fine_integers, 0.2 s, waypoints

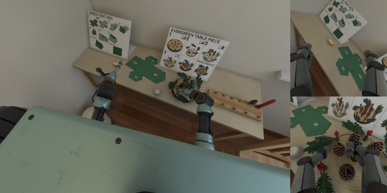R 596 -144 75, 71 40 -57, 49 -87 0, 37, tips 0 -28 145, 12 26 147, -12 27 147. L 514 331 211, 86 34 -38, 49 -73 47, 126, tips 0 75 145, 12 -74 147, -12 -74 147. Base. Camera 114 15 735, 45 11 -89, 24 -97 0
59593,-14352,7549,-25098,-6600,-13093,3745,0,-2762,14485,1152,2648,14650,-1151,2737,14685,51401,33058,21090,22806,11099,16959,12610,0,7514,14544,1152,-7407,14654,-1152,-7407,14654,0,0,0

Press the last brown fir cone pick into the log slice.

59545,-14376,7634,-25099,-6600,-13093,3735,0,-2762,14585,1151,2630,14643,-1152,2663,14606,51406,33055,21078,22823,11099,16950,12610,0,7516,14543,1152,-7410,14652,-1151,-7410,14652,-1,3,0
